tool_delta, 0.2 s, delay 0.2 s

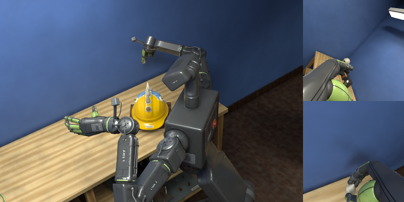R -144 1141 1924, -34 94 6, 21 1 98, 18, tips 15 29 124, 23 61 125, 6 63 125, -10 42 57, -22 42 52. L -344 835 1029, -54 16 82, 84 3 55, 96, tips 15 12 123, 21 -106 124, 4 -106 125, -13 -107 122, -28 -104 102. Base. Camera 1422, -5 61 79, 100 8 0

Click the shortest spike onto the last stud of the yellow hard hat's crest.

R498499497500500500485t500507499i499496499m500496498r500500500l500500500 L500501497500500500500 B507498520
